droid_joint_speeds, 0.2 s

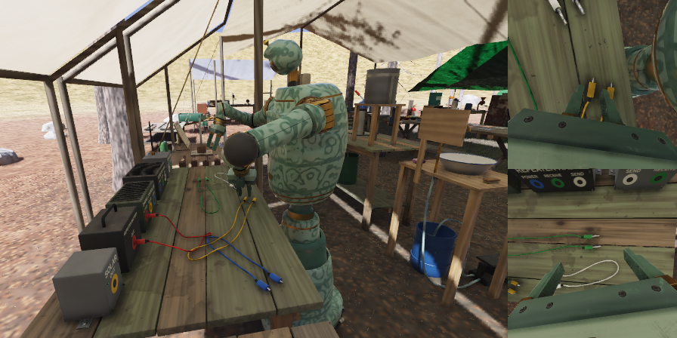R joints 22 72 -8 137 105 -107 68, 396 -324 182, 37 11 -92, 24 -97 -2, 110. L joints 84 31 -109 128 87 -64 4, 272 26 40, -15 -36 -92, -92 39 0, 30. Torso joints 340. Base. Camera 427 1017 447, -19 -94 -29, -98 20 -1

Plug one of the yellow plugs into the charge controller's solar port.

[0.01, 0.00, -0.01, 0.00, 0.00, 0.00, 0.00, 0.00, -0.19, -0.02, -0.05, -0.14, -0.21, 0.09, -0.04, 0.73, 0.000, 0.000, 0.000, 0.00]
